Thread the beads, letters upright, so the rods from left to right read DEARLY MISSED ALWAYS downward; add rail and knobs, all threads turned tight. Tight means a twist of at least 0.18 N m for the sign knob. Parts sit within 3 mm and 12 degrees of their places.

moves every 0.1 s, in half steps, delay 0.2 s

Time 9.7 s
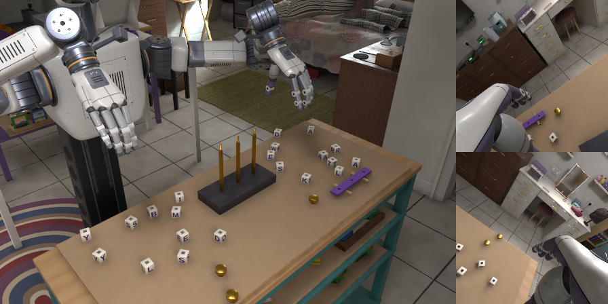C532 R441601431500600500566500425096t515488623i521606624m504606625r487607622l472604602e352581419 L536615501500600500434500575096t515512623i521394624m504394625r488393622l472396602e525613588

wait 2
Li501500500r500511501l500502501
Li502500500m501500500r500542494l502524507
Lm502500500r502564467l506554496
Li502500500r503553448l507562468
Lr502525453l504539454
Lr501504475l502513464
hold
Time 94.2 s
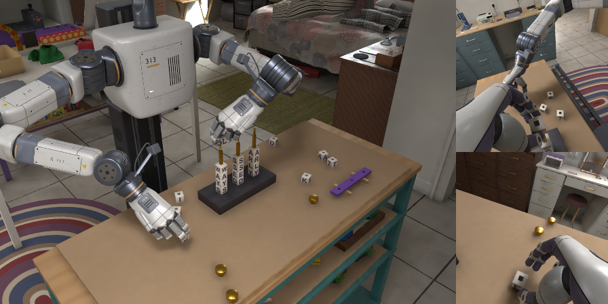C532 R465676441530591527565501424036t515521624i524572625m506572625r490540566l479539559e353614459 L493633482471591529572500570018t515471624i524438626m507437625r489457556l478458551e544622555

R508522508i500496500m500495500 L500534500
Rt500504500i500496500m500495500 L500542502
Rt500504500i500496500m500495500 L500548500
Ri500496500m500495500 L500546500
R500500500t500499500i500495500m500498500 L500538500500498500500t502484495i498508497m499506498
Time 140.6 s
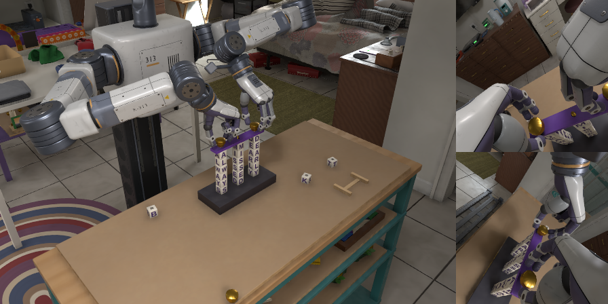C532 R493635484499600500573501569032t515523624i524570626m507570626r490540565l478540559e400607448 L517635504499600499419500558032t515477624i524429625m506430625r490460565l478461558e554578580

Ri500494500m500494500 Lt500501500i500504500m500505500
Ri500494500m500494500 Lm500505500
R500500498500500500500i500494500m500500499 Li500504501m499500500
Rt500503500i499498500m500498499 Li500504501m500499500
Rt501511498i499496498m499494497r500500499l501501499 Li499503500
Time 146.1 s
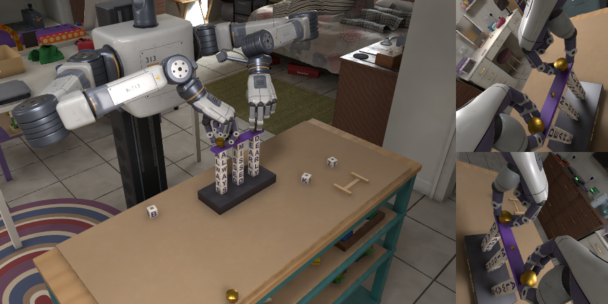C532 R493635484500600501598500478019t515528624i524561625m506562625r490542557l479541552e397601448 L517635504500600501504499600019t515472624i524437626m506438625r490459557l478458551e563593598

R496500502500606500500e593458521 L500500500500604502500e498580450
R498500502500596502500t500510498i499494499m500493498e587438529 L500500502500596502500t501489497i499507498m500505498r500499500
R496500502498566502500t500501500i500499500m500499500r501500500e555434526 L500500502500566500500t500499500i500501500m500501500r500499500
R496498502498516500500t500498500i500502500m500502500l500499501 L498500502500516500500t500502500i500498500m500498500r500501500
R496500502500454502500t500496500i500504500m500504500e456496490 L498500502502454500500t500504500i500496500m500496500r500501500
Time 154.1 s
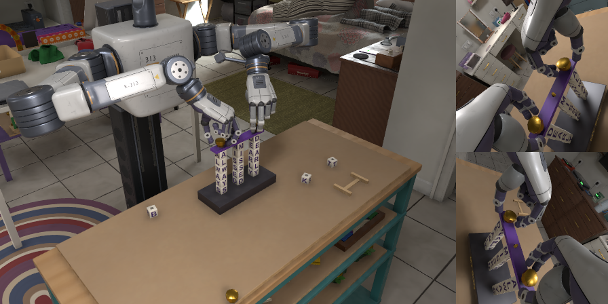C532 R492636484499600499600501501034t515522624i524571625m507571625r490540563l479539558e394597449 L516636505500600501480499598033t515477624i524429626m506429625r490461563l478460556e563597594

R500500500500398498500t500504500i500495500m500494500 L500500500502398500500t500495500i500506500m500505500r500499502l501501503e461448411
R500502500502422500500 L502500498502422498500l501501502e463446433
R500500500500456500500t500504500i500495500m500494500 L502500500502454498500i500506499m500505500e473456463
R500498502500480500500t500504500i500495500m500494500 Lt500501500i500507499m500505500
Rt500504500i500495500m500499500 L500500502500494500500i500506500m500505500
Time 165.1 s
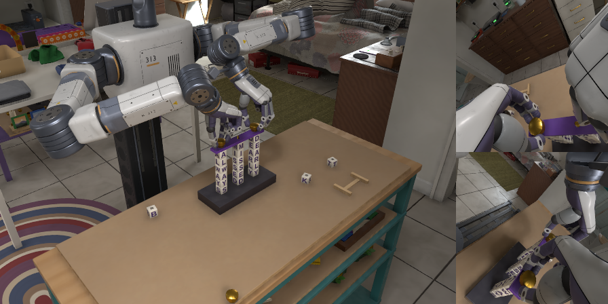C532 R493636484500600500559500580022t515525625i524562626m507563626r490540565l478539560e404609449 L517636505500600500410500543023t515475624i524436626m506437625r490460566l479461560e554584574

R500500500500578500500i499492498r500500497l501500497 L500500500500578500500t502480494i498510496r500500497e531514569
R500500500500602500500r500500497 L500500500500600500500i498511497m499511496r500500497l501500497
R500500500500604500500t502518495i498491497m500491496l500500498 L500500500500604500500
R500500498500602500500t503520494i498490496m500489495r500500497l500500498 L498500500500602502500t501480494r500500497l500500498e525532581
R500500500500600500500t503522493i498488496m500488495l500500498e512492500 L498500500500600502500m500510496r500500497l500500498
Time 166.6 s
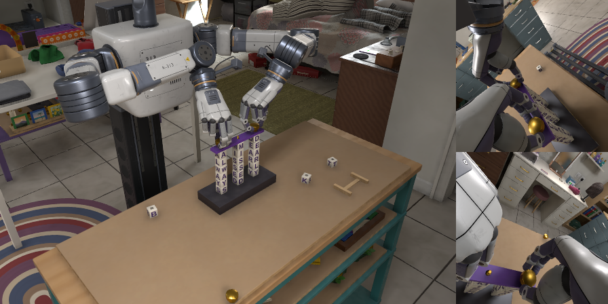C532 R493636483500600500536500407021t515527625i525562626m507564626r490540557l478541552e419590453 L516636504500600500585500553021t515473625i524436626m506437626r490459557l478459552e562604591

R498500502500398500500i500509499m500507499l500500503e405526478 L500500500500400498500i500493500m500493500r500500502l500500502
R500498500500398498500t501498500i499506500m500504500r500501505l501500503 L498500502498400498500t500502500i500496500m500495500r500499504
R500500500500400498500i499501500r500500504l501500502 L500498500498402500500i500499500r500500504l500501505
R500500498502402498500i499499500m500499500r500499503l501500502 L500500498500404502500t500499500i500501500r500501504e497490482
R502500500502404500500t500501500r500499503 L500500498500404500500r500501503l501501504
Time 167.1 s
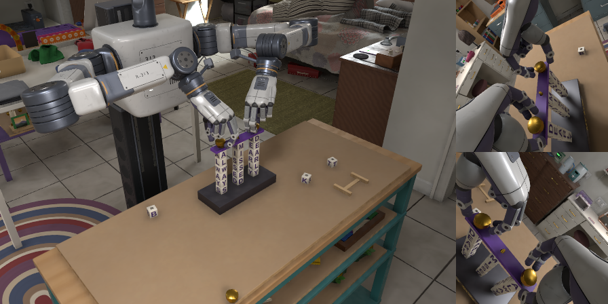C532 R492636484499600500590501456036t515521624i525572625m507572625r490540561l478540555e402594449 L516636505501600501526499596035t515478624i523428626m506429626r490459561l478460555e563598599

R502498498502402498500r500500502l500500502 L500500498500400500500
R502498500502402498500r500500502 L500498498500400500500r500500502
R500500498500400498500l500500502 L500500500500398500500e471466413
R500500500500398500500t500503500i500497500m499496500r500501502l500499502 L500500500500398500500t500496500i500505500m500504500r500499502e463462409
R502500500500418500500t500504500i500495500m499495500r500501501 L502500500502418498500t500495500i500506500m500506500e465462427
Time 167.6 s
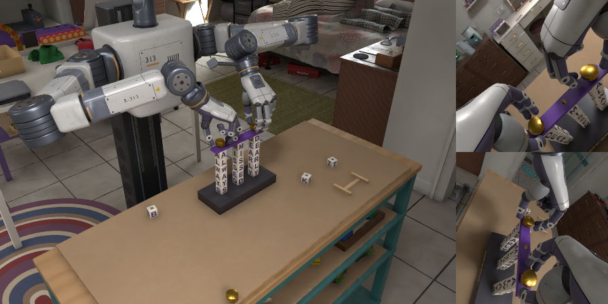C532 R492636484499600500592501540034t515523624i524571625m507571625r490540565l478540558e394602448 L516636505499600500444500583033t515478625i523429626m506429626r490460565l479461559e561593588

R502500502502446498500t500504500m500495500 L502500500502446498500t500495500i500506500e470458453
R500500502500474498500t500504500i500495500m500495500 L500500500502474500500t500495500i500506500m500506500
Rt500499500i500495500m500495500 Lt500500499i500506500m500506500
Ri500495500m500495500 Lt501500500i500504500m500506500
Ri500495500m500500499 Lt501492498i499505498m500503498r500500499
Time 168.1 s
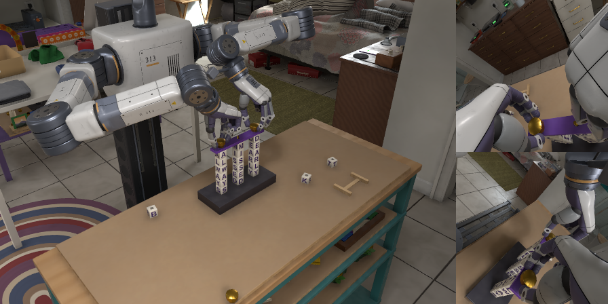C532 R492636484501600500560500580024t515526624i524565625m506565625r490540566l478539559e403606448 L516636504500600500410500544023t514473625i524436626m506435626r490460566l479461559e554584574

R500500498500502500500i500495500m500501500 L498502502500502500500t502482496i499507497m500505497r500500497l500499498
R498500498500536500500t500503499i499499499m500498499 L498502502500536500500t502475492i498510496m500508495l501500497
R500500498500578502500t501510498i499496498m500494498r500500498l501500499 L500500500500578500500t502477493i498511496m500509496r500500497l501500497e531514569
R500500498500600500500t501515496i498494497m500491497r500500497l501501497 L500500500500600500500i498512496m500510496r500500497l501500498
R500500498500602500500t501515497i498492498m499490497 L500500500500602500500r500500497l500500498
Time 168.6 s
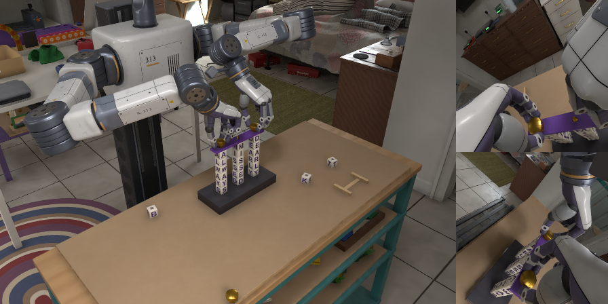C532 R492636484500600500572500570023t515525624i524562626m506564625r490540566l478539559e401606448 L517636505500600500418500558019t515472624i524437626m506437625r490460564l479461557e555585576

R500500498500598498500t501517495i498491497m499489496r500500497 L500500500500598500500r500500497l500500498
R500500498500600500500t502518495i498490497m499488496r500500497l500500498e508482502 L500500500500598500500e519530567
R498500498500598500500t502519494m500488495l500500498 L500500500500598502500r500500497l500499498
R498500498500598500500r500500497l500501498 L500500500500598502500
R498500498500600500500t501519494i498489496r500500497l501501498 L500500500500598502500
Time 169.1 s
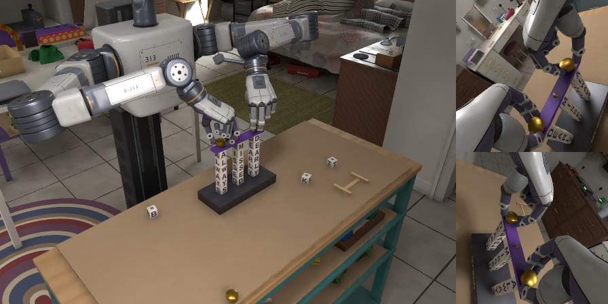C532 R493636484500600500599501489020t515528624i524561625m506563626r490540561l479540556e394599448 L517636505501600501493499600019t515471624i524437626m507437625r491460560l479461554e562592595

R498500498500600502500 L498500500500598502500r499499498l500499498e501548480
R498500500500604502500r500501497l500501498e595468518 L498500500500602502500
R498500500498594502500t500511497i499493498m500493497r500500499l500500499e589454527 L500500500500594502500t501487497i499508498m499506498r500500499l500500499e496544450
R496500500498566502500t500502500i500499500m500499500r500500501l500500501e559446526 L498500500498568500500t500498500i500501500m500501500r501501501l500501501
R496500500500522500500t500499500i500502500m500502500e515460513 L498500502500524500500t500502500i500498500m500498500
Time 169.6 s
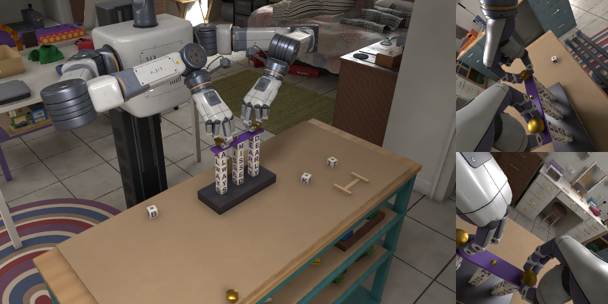C532 R493636483500600501554500416020t516528624i524561625m506563626r490541558l479541553e412593451 L517636504500600501572499569019t515471624i524437626m507437625r490459557l478459551e563602595

R496500502502460500500t500497500i500504500m500504500 L498500502502460500500t500504500i500496500m501496500r500500501
R496500502502414502500t500495500i500508500m500507500r500500501l500499501 L500500500502414498500t500506499i500493499m500493499r500500502l501500502
R498500502500396500500t500494500i499509500m500507500r500500502l500500502 L498498500500398498500t500505500i499493500m500493500
R500500500500398500500t499498500i499506500m500504500r500498503l500500502 L498498500498400500500t500502500i500496500m500496500r499499504l500499504
R502500500500400498500i500502500r500498503l500500502 L500500500498402500500i500499500m500499500r499500504l500500503
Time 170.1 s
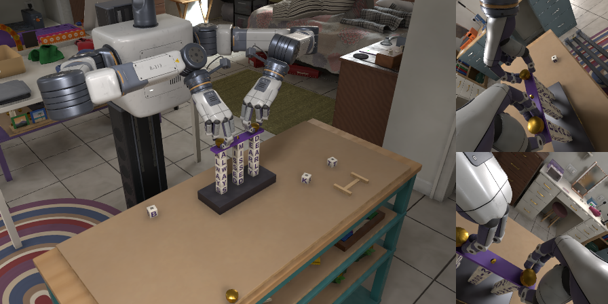C532 R492636484499600500569501427030t516523624i524568625m506569626r491540560l479540554e411588452 L517636505501600501558499581030t515476624i524431625m507431625r491460559l479460553e563604595

R502500500502400498500i500499500r500500502 L502500498498402500500i500501500r500501503l500500503
R500498500502400498500m500499500r500500502l500500502 L500500498500402500500r500501503
R500498498502402498500r499501503l501499503 L500500498500402500500r500500502l500500502
R502498498500402498500 L500500498500400500500
R502500500500398498500l500499501e534560497 L500500498500398500500r500499502
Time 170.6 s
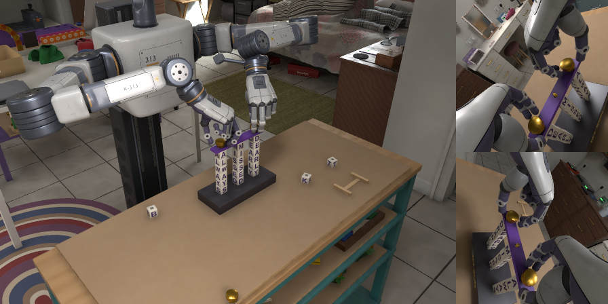C532 R492636484499600500600501507034t515522624i524571625m506571626r491539563l478540557e394597449 L517636505500600501475499597033t515477624i524429626m507429625r490461564l479460557e563596595

R502500500502394498500t500504501i500495500m500494500r500501501l500499501 L500500500500394500500t500495500i500506500m500505500l501501501e463460407
R500502500502416498500 L500500500500418500500e463450431
R500498500500450498500t500504500i500495500m500494499 L500500500502450500500t500495500i500506500m500505500e470452459
R500498504500476500500t500506500i500495500m500494500 L500500502502476500500t500501500i500506500m500505500
Rt500506500i500495500m500497500 L500500502502490500500t500501500i500506500m500505500
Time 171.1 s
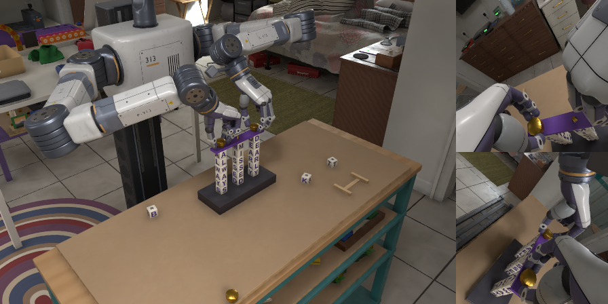C532 R492636483500600500565500576026t515525625i524567625m506566626r490540566l479539560e401608448 L517636504499600499413500550026t515474625i524434626m506433625r490460566l479461559e556587576

Rt500501500i500495500m500500499 Li500501500m500505500
Ri500494500m500501499 Lt500495499i499503499m500501499
R500502500498504500500t500511497i499496499m500494498r500500499l500500499 L498500502500506500500t501486497i499507498m499504498r500500498l500500498
R500502500498540500500t501519495i499494497m500491497r500500497l501500497 L498500502500540500500t502479494i498511496m499508496r500500497
R500502498500582500500t501516496i499496498m500493498 L500500500500580500500t501485496i499510497m500508497l500500497e533516573
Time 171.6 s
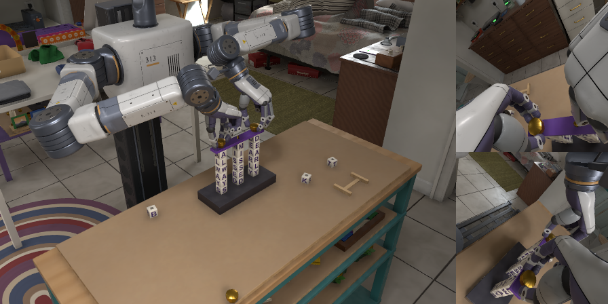C532 R492636484500600500560500580023t515525625i524562626m506565625r490540566l479539560e403608449 L517636504500600500410500544022t515474624i524437626m507436625r490460566l479461559e554583574

R500500498500604500500t502517496i499494498m499493498r500500497 L500500500500604500500t501487496m500507497r500500497
R500500500500602500500t502518495i498492497m499491497r500500497l501500497 L500500502500604500500t501485496i498510497m500507497r500500497l501499498
R500500500500600500500t502520494i498490497m499489496 L500500500500602500500t501483495i498511496m499508496r500500497l501499498e525532579
R500500500500600500500t502522493m500488495r500500497e514490499 L500500500500600502500t501480494i498512496m500509496r500500497l501499498
R500500500500600500500t502523492i498488496m500487495r500500497l500500498 L500500502498598502500r500500497l500500498
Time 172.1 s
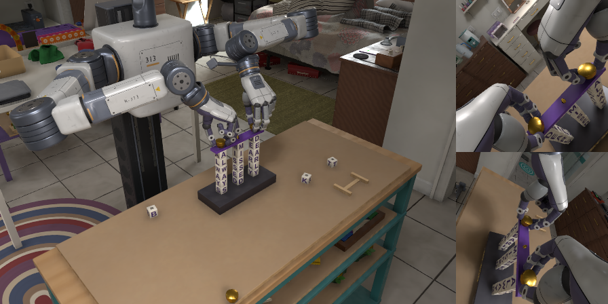C532 R492636484499600499598501520020t515528625i524562625m506563625r490540562l479539556e394603448 L516636504500600501462499593020t515472624i524437626m506437625r490460562l479460556e560588589

R500500500500598500500l500500498 L500500502498596502500l500500498
R500500500500594500500m499487495r500501497l500501498 L500500502500594502500r500499497l500500498
R498500500500598500500t502523493e581468513 L500500500500598500500e503552478
R498500500500602500500e589454521 L500500500500602500500
R498500500500592500500t501513497i499493498m500493497e581442527 L500500500500594502500t501489497i498507498m499505498
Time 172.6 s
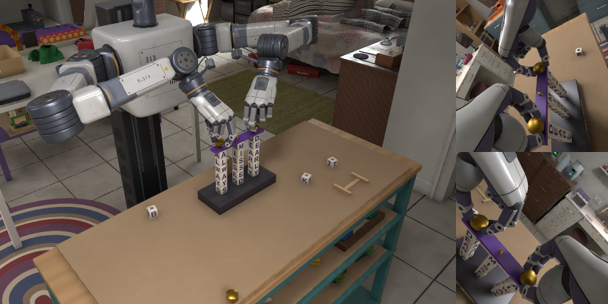C532 R493636484500600500579500439019t515529624i524563625m507564626r490540558l479539553e404599449 L516636504500600501545499589019t515471624i525438626m507437625r491459558l479460552e563596599

R498500500500564500500t500501500i500499500m500499500r500499501e553442524 L500500500500564502500t500499500i500501500m500501500r500501501
R498500500500516502500t500498500i500502500m500502500l500499501e510458512 L500500500500516500500t500502500i500498500m500498500l500500501e498512490
R498500500500454502500t500496500i500504500m500504500 L500500500500454500500t499504500i500496500m501496500
R498500502502410500500t500494499i500508499m500507499r500500502l500500502 L500500500500410500500t499506500i500492500m500494500r500500502l500500502
R498500502502396500500i499507499m500507499r500500502l500500502 L498498500500398500500t500505500i499492499m500494500r500500503l500502502
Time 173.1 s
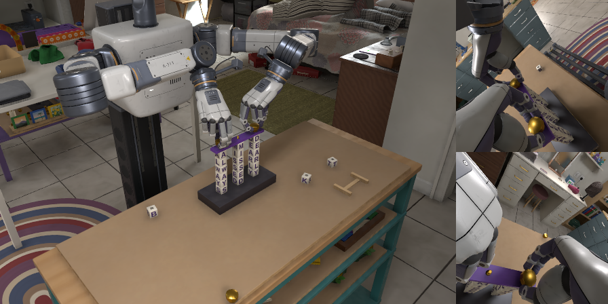C532 R493636483499600500541500409023t515527625i524564626m506565626r491540558l479539553e419587454 L517636504500600500582500558023t515473624i525435626m507435625r491460558l479460552e562604591

R500498500500398498500t500498500i500504500m500504500r500500505l500500504 L498498500500400500500t500502500m500497500r500501503l501502503
R502500500500400498500m500501500r500501504 L500500500500402500500i499499499m500499500l501502503
R502500500500402498500t500501500m500499500r500500503l500500503 L500500500500404500500i500501500r499500502l500500502e495482478
R502500498502402498500r500500502 L500500498498402500500r500500502l500500502
R500498498502402498500r499500502l500500502 L500500498498402500500r500500502
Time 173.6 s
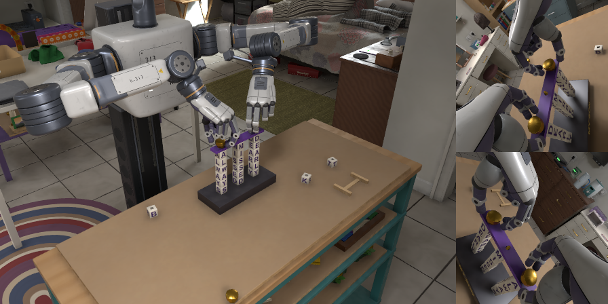C532 R492636484499600500597501474035t515522625i524571625m507572625r491540563l479539557e398595449 L517636505500600501508499600034t515478624i524428625m507429625r491461561l479462556e563598599

R500498498502400498500 L500500498500400500500r500500502l500500502
R502500498500400498500 L500500498502398500500e471454415
R502500500500400500500t500504500i500495500m500496500r500500501e550540498 L502500500502398500500t500496500i500504500m500504500r499499502l500499502
R500500502502422500500 L502498500500422500500t500495500e463458431
R500500502502448500500t500504500i500494500m500496500 L500500500502450500500i500504500m500505500e472464457
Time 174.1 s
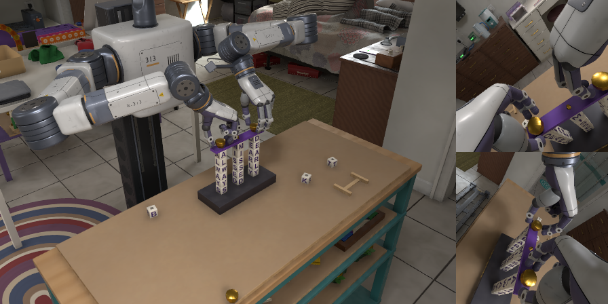C532 R492636484500600499582501557033t515523624i524571625m507571625r490540565l478539559e396603448 L516636504500600500428500570033t515478624i524429625m507429625r490461564l479462559e559591583

R500500500500476498500t500504500i500494500m500496500 L500500502502476500500t500496500i500504500m500505500r500500501
Rt500499500i500494500m500496500 Lt500501500i500504500m500505500
Ri500494500m500496500 Li500504500m500505500
R502500500t500504499i499498499m500499499 Li500505500m499500500
R500500500500504500500t500513497i498495498m499496498r500501498l501500499 L500502500500504500500t501499500i499500500m500501500
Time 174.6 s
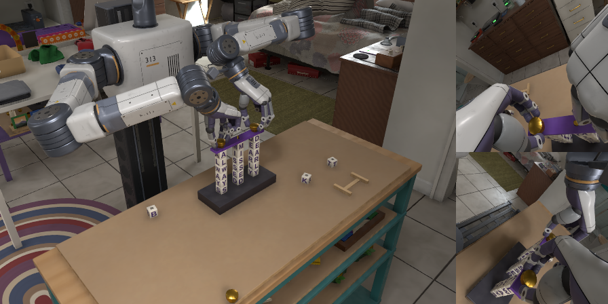C532 R492636484500600500559500580023t515526625i524563626m507565625r490540566l478539559e403608449 L517636505500600500410500544024t515474624i524435625m507436626r490460566l479461560e554584574

R500500498498540500500t501521495i498492497m499493497r500500497l501501497 L498502500500540500500t501492498i499502499m500503498r500500499l500500499
R500500498498582502500t501516496i499493497m500494498 L498500500500580500500t501488498i499504499m500505498r500500497l501500497e533516571
R502500500500600500500t501515496i499491497m500493498r500500497 L500500502500600500500i499505499m500506498
R502500500500602498500t501516495i498489496m500492497r500500497l500500498 L500500500500602500500t501488497i499506498m499507497r500500497
R500500500500598498500t502519494m499491497l500500498 L500500500500598500500t500487497i499508498m499509497r500500497l501500497e523530577
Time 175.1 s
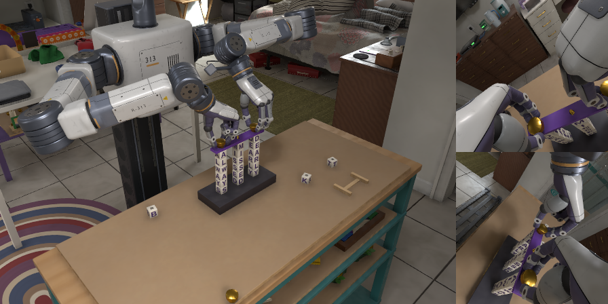C532 R492636484499600499585501553020t515528624i524562625m506564625r490540563l479540557e398605448 L517636505500600500432499573021t515472624i524436625m506436625r490460564l479461558e557586580

R500500498500598500500t502520494i498489497r500500497l500500498 L500500500500598502500t500485495i499509497m499510496
R500500498500598500500l501501498 L500500500500598502500t500483495i499509497m500510496r500500497
R500500498500596500500i498488496m500491496r500501497l500501498 L500500500498596502500t500481494i498511497m500511496r500499497l500500498
R500500498500596500500 L500500500498596502500l500500498
R500500498502598500500r500501498l500501498 L500500500500596500500r500499497l500499498e501546480
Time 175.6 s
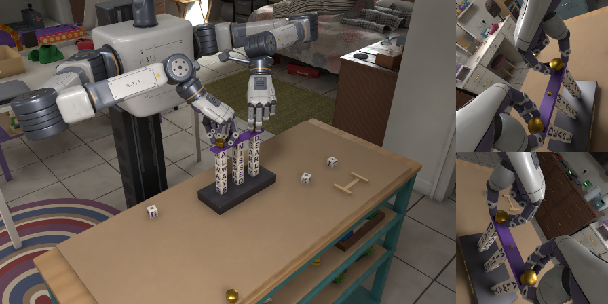C532 R492636484500600499595500470019t515529624i525562626m506564625r490540559l479541554e396598449 L516636505500600501512499599020t516471624i524436625m506437625r490460560l479461555e563594598

R498500498500604500500 L500500500500602500500i498511496l500499498
R498500500500594500500t501512497i498493498m500494498e585458525 L500500500500594502500t500489497i499507498m500507497r500500499l500500499
R498500500500566500500t500502500i500499500m500499500r500500501l500499501e555448524 L500500500500568502500t500498500i500501500m500501500r500500501l500501501
R498498500500522500500t500498500i500502500m500502500 L498498500500524500500t500502500i500498500m500498500
R498500500500460502500t500496500i500504500m500504500e462492491 L498500502502460498500t499504500i500496500m500496500
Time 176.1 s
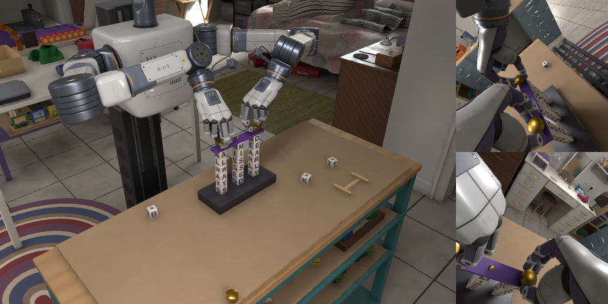C532 R493636484500600500542500409020t515528624i525562625m506564625r490541557l478542551e416590452 L517636504500600500581500559020t517472624i524436626m506437625r490459557l479460552e563604593

R498500500500414502500t501495500i500508500m500506500r500500501l500500501e421524477 L498500502502414498500t499506500i500493500m500492500r500500502l500500501
R498498500500398500500t500495500i499508500m500506500r500499504l501498503 L498498500500398500500t499505500i500493500m500492500l500500503
R498500500500398498500t500498500i499505500m500503500 L498498500500400500500t499502500i500497500m500496500l501500503
R500500500500400498500r500499504l501498503 L500500498500400502500r500500502l501501503e498476504
R500500500502400498500l500500502 L500502498500402502500l501500502
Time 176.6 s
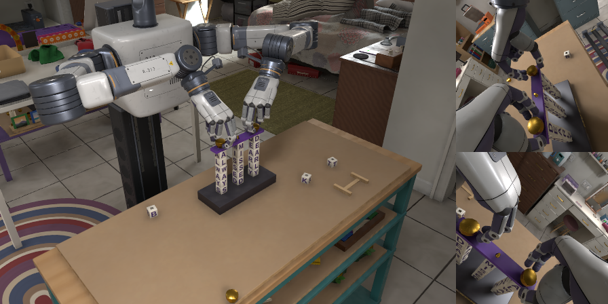C532 R492636484499600500580501440034t515522624i524571626m506571625r490540560l479540554e407590450 L516636505501600500543499590034t516478624i524428626m506428626r490459560l478461555e563600598

R502498500502400498500r500500502l500500502 L500500498500402500500r500500502l500500502
R502498498502400498500r500500502l500500502 L502498500500402498500m501501500r500500502
R502500500500400498500 L500498498500400500500r500500502l500500502
R502500500500398498500r500500502l500500502e532558497 L502500498500396500500r500500502
R500500500502398498500t500505500i500494500m500496500 L502502498500396500500t500496500i500506500m500505500r500500503
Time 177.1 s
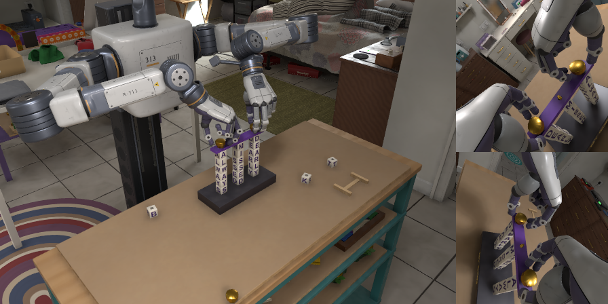C532 R492636484499600500597501524034t515522624i524571626m506571625r490540564l479539558e393599448 L517636505500600500459500591034t515478624i524429626m506429626r490460563l479461558e562593592

R500500500502418500500 L500502500502418498500t500495500m500506500e465470423
R500498500500448500500t500505500i500494500m500496500 L498500502502448498500i500506500m500506500e474466455
R500500502500476500500t500499500i500494500m500496501 L500498502502476500500t500499500i500507500m500506500
R500500502500492498500t500499500i500494500m500496501 Lt500501500i500506500m500506500
Ri500494500m500495500 Lt500499500i500502499m500502499
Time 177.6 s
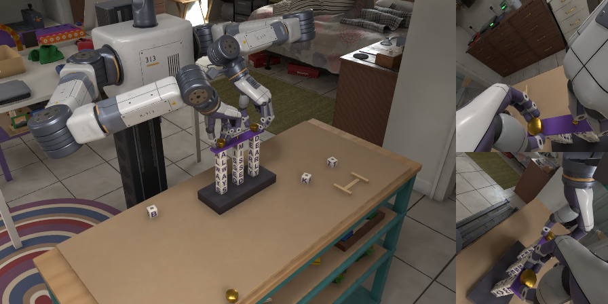C532 R492636484500600500561500579025t515526625i524565626m506567625r490540566l478539559e403608449 L517636504500600500411500545024t515474624i524435626m507435626r490460566l479461559e555586574

Ri500498500m500494500 L498502502500500500500t500490498i499504498m499504497r500500499
Rm500494499 L498500502t501481495i499506497m499507496r500500497l501499498
Rt500506499i499495499m500498499 Lt502477493i498510497m499510496
R500500498500504502500t501515497i498491497m500494497r500501498l501501498 L500500500502506500500t502477492i498513496m500511495r500500497l501500497e500490506
R500502498500540502500t502524493i498486495m500490495r500500497 L500500500500540500500t502474491i497514495m500512495r500500497l500500497
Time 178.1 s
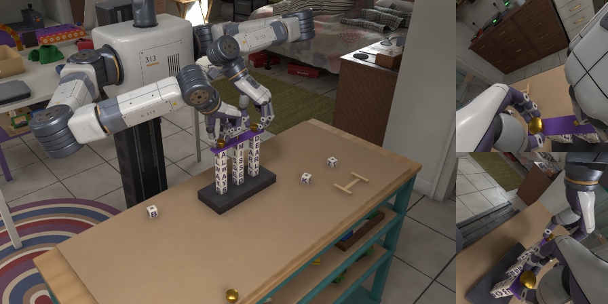C532 R492636484501600500559500580023t515524625i524562626m506562626r490540566l478539559e403609449 L517636505500600500410500543020t516472624i524437625m506437625r490460564l479461558e554585573

R500502498498582500500t503529489i497483493m499486493l501501497 L500500500500580500500t502473490i497515495m500513495
R500500498498604500500t504528490i497484494r500500497 L500500500500602500500r499500497l500500498
R500500498500606500500r500500497l500500498 L500500500500606500500r499500497l500499498e533532593
R500500498500602498500l500500498 L500500500500602500500
R498500498500600498500r500500497l500500498e512488502 L498500500500600502500t501473490m499513494r500499497l500499498
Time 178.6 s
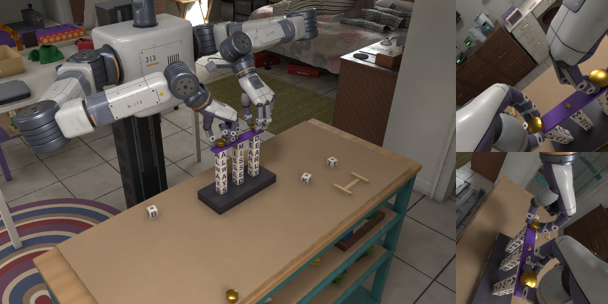C532 R493636484499600500593501537019t514527624i525560626m506562625r491540562l479540556e396605448 L517636505500600501446499584019t516472624i523437626m506437625r490460560l479461554e559588585

R498500498500600500500 L498500500500600502500
R498500498500600500500r499500497l500501498 L500500500500598502500
R498500498498600500500 L500500500498598502500t500473490i498516494r500499499l500499499
R498500498498600502500t505526491r500501498l500501498e585462513 L500500500500600502500e501550478
R498500500500604502500t505525491l500501498e593446523 L500500500500604500500
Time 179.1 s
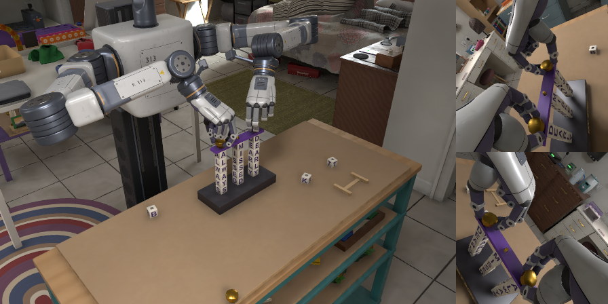C532 R493636484500600501592500460019t514528624i525560626m506563625r491540559l479540554e400601448 L517636504500600501522499597019t517471624i523436626m506438625r490459557l478460552e563596599

R498500500500590502500t503513496i498492497m500493497l500500499e579436527 L500500502500592500500t499486496i499508497m500507497
R498498500498562500500t501500500i500501500m500499500r500499501l500500501e551442524 L498500502500564502500t500501500i499500500m500501500l500501500
R496498500498510500500t501498500i500503500m500502500e504462510 L498500502502510502500t500502500i500498500m500498500r500501500
R496500500500450502500t502497500i500506500m500504500 L498500502502448500500t500504500i500497500m500496500
R496500500502408502500t502494500i501512500m500508500r500500502l500500502 L498500502502408498500t499506500i500494500m500492500r500501502l501500502
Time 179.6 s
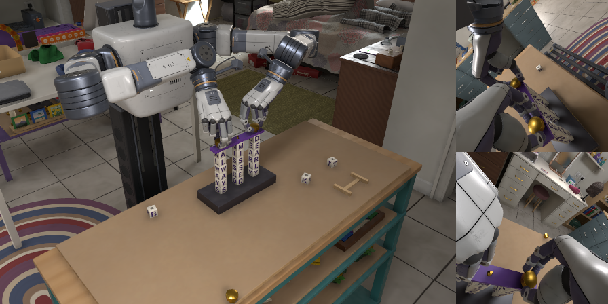C532 R493636484500600500536500407021t512526624i525560626m506564626r491540557l478541552e419588453 L517636504500600500585500553022t517472624i523435626m505437625r490458557l478459551e563605591

R498500500502396500500i499511500m500507500r500500502 L498500500500398500500t498504500i500494499m501493499r500502503l501502503
R500500500500398498500t501499500i499506500m500504500r500501505l501498503 L498498498500400500500i500496500m501496500r500501506l501501505
R502500500500400498500t501502500r500500504l501498503 L500500500500402500500i500499500r500500504l500501503e498474500
R502498502502400498500l500500503 L500500500500402500500r500500503l500500502
R502498500502400498500i500499500r500500502l500500503 L500500500498402500500i500501500m500501500r500500502l500500502
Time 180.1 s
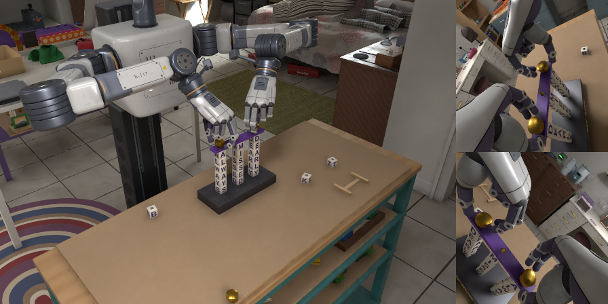C532 R492636484499600499591501458036t514521624i524572626m506572626r491540561l479540555e401592449 L516636505501600501523499597034t516477624i523428625m506428625r490461561l479461555e564599599

R500498500502400498500r500500502 L500500498498402500500r500500502l501501502
R502498500502400498500e510542498 L500500498500400500500r500500502l501500502
R502498498502396498500r499500502l500500501 L502500498502394500500r500500502l501500502
R502500498502400498500t500504501i500494500m500494500e554560500 L502500500502398500500t500496500i500505500m500505500e463460409
R500500500502424498500t500504501 L500498500500424500500l500500501e466450435
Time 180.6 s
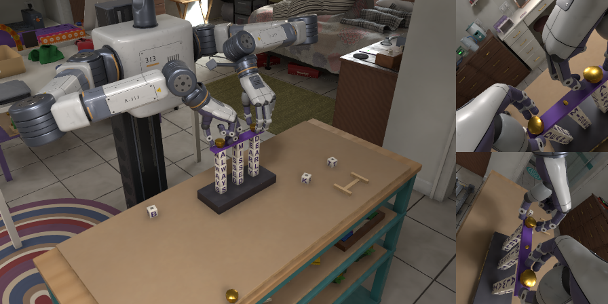C532 R492636484499600499593502536034t515523624i524571626m506571626r491540565l479539559e394601448 L516636505500600500447500585033t515478624i523429625m506429625r490460564l479462558e561593587

R500502502500456498500t500505500i500494500m500494500 L500500500502456498500t500496500i500505500m500505500e475452465
R500500502498480500500t500506500i500494500m500494500 L500500502502480500500t500499500i500505500m500505500
R500498502t500502500i500494500m500494500 Lt500502500i500505500m500505500
Rt500502499i500498499m500499499 Li500506500m500503500
Rt501514496i499494498m500495497r500501499l501500499 Lt500493499i500503499m500503499r500499500
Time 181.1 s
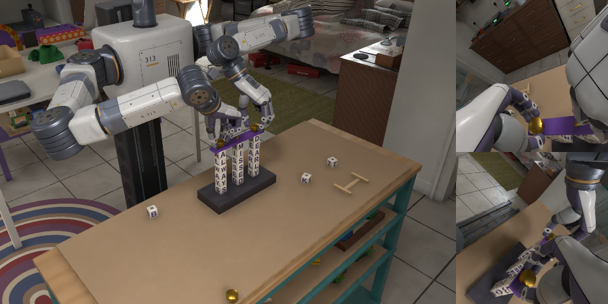C532 R492636484500600500559500581023t515526625i524564626m506564626r490540566l478540559e404610449 L517636505500600500410500543024t515474624i523435626m506435626r490460566l479461559e554583574

R500500498500506498500t502525491i498490496m500491495r500500497l501500497 L498500502500506500500t501481495i499507497m500507496r500499498l500499498
R500498500500524498500t503531488i497486495m500487494 L496500502500524500500t502472491i498512495m499512494r500500497l501500497
R500498500500542500500t502529489i497485495r500500497 L498500500500542500500t503473491i498514495r500500497l501500497
R502498502500550500500r500500497l501500498 L500500500500550500500i498516494m499513494r500500497l501499497e520508543
R502498500500550500500t505528489l501500498 L500500500500552500500t501475491r500500497l501500498
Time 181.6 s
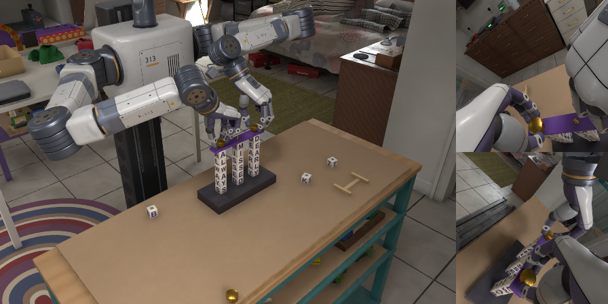C532 R492636484500600500568500574019t514529624i524563625m507563625r490540563l479540557e402609448 L517636505500600500415500552020t516472624i524436625m506437625r490460563l479461557e555584575

R502498498500548500500t508529489m498487494r500500497l500500498 L500500500500548500500r500500497l500500498
R502498498500548500500t510529489m498486494r500501497l500500498 L498500498500546500500t497476491r500500497l500500498
R502498498500546498500 L498500498500544500500
R502498498500544498500t511529489r500501497l500501498 L498500498498542502500t493476491m501510495r500499497l500499498e509510536
R502498498498542500500 L498500498498542502500
